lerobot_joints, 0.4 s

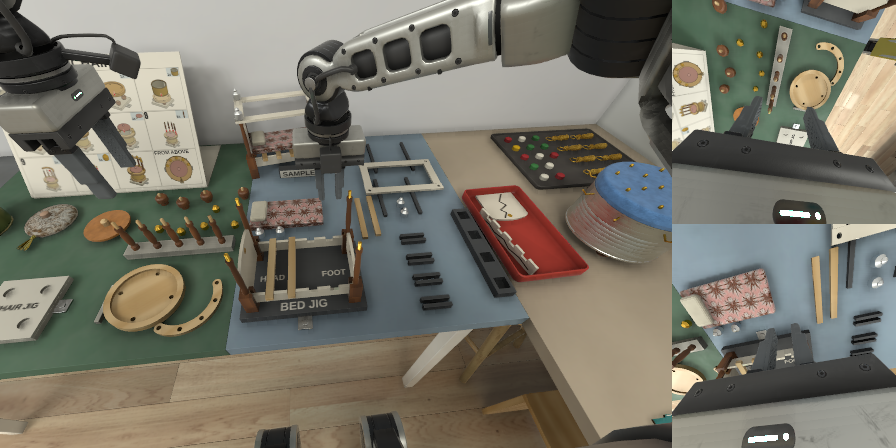R joints 109 10 -122 77 -64 68 57, 497 -39 101, 0 0 -100, -1 -100 0, 21. L joints 111 54 -101 98 -77 94 -47, 451 266 207, 0 0 -100, -100 1 0, 59. Torso joints 373. Base. Head -6 49. Camera 118 -8 443, 66 -7 -75, -11 -99 0
{"right_j1.pos": 108.5, "right_j2.pos": 9.5, "right_j3.pos": -122.3, "right_j4.pos": 76.7, "right_j5.pos": -63.5, "right_j6.pos": 68.1, "right_j7.pos": 57.0, "right_grip.pos": 19, "left_j1.pos": 111.0, "left_j2.pos": 53.7, "left_j3.pos": -101.2, "left_j4.pos": 98.3, "left_j5.pos": -77.0, "left_j6.pos": 94.1, "left_j7.pos": -46.6, "left_grip.pos": 53, "t1.pos": 372.9, "forward.pos": 0.0, "left.pos": 0.0, "turn_left.pos": 0.0, "pan.pos": -6.4, "tilt.pos": 48.7}

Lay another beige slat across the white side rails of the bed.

{"right_j1.pos": 107.6, "right_j2.pos": 17.0, "right_j3.pos": -125.6, "right_j4.pos": 77.9, "right_j5.pos": -65.3, "right_j6.pos": 65.8, "right_j7.pos": 50.7, "right_grip.pos": 19, "left_j1.pos": 111.0, "left_j2.pos": 53.7, "left_j3.pos": -101.2, "left_j4.pos": 98.2, "left_j5.pos": -77.0, "left_j6.pos": 94.1, "left_j7.pos": -46.7, "left_grip.pos": 53, "t1.pos": 372.7, "forward.pos": 0.0, "left.pos": 0.1, "turn_left.pos": 0.0, "pan.pos": -6.4, "tilt.pos": 48.7}
